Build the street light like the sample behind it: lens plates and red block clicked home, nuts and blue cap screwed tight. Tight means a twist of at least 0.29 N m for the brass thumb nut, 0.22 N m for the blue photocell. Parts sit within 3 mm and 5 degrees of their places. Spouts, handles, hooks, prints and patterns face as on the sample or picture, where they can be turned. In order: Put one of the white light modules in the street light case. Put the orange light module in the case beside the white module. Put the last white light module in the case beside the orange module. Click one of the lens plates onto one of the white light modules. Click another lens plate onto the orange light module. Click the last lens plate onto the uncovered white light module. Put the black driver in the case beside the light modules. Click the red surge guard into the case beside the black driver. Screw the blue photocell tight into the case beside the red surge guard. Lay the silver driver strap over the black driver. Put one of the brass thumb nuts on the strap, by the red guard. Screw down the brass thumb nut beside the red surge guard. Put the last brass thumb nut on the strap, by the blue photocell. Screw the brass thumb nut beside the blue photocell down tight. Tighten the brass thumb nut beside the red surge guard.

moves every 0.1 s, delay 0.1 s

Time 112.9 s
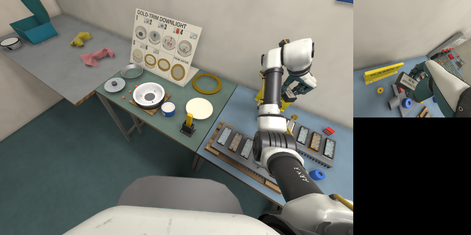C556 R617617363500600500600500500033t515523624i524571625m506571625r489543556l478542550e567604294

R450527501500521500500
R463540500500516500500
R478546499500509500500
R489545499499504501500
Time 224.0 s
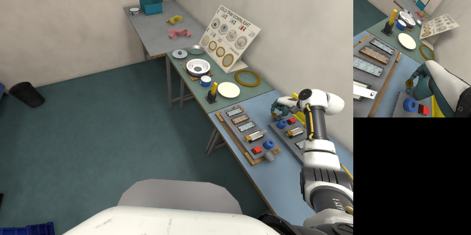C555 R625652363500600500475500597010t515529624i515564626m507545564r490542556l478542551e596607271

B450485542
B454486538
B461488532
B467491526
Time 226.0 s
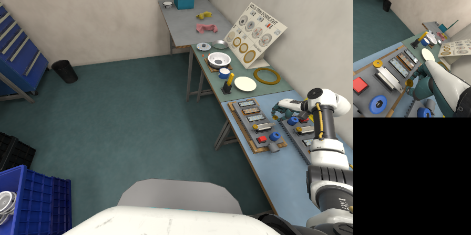C555 R626653357500600500449500586010t515529624i515564626m507545564r490542556l478542551e599603269

R499502491500487500500
R499501496
hold
R499498498
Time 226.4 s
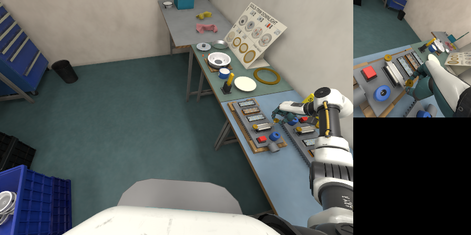C555 R626654355500600500439500580010t515529624i515564626m507545564r490542556l478542551e599602271

hold
hold
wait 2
R498499498
R498500497
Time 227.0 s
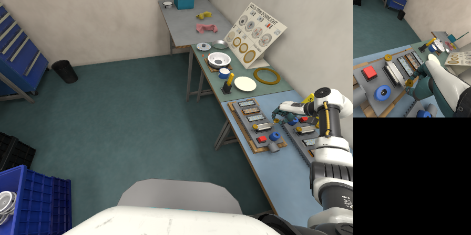C555 R626654355500600500440500580010t515529624i515564626m507545564r490542556l478542551e600602271

R498502497
R499503498
R498504499
R499504499
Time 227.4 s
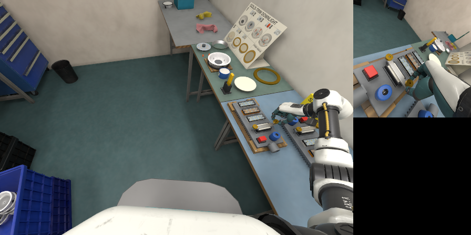C555 R626655354500600500440500580010t515529624i515564626m507545564r490542556l478542551e599602270

R499504499499500500500
R499503499
R498502499
hold
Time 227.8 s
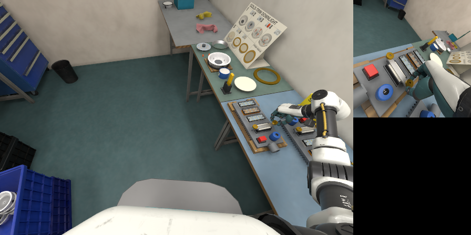C555 R626658354500600499440500580010t515529624i515564626m507545564r490542556l478542551e599602271

hold
R499499498500503500500
R499499498500507500500
R499499498500512500500
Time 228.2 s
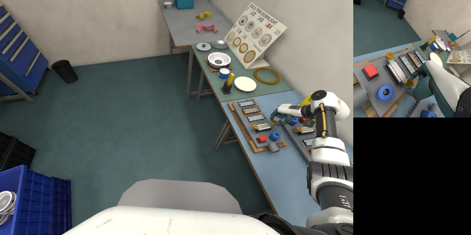C555 R626658354500600499441500581010t515530624i515564626m507545564r490542556l478542551e599602271

R499499498500515500500
R499499498500517500500t503508498i501490497m500501499r499501500l500500499
R499499498500517499500
R499499498500519499500
